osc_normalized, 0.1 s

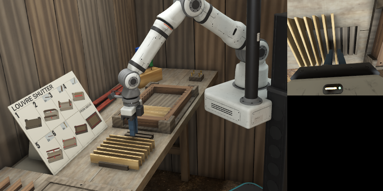R 134 591 71, 0 0 -100, 57 -82 0, 16. Base. Camera -1087 1289 769, 79 -49 -36, -55 -83 -7

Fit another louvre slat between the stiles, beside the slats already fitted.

[-0.001, 0.002, -0.050, 0.000, 0.000, 0.000, 0.71, 0.000, 0.000, 0.000]
